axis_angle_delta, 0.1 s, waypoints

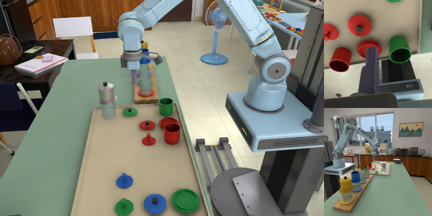R 596 16 1001, 0 -1 -100, -2 -100 1, 72. Base. Camera 587 881 1428, -9 -84 -54, -99 11 0

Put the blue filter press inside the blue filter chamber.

position: 1.3 9.8 -2.8; rotation: -0.56 0.83 -0.01 0.3
base: 0.0 0.0 0.0
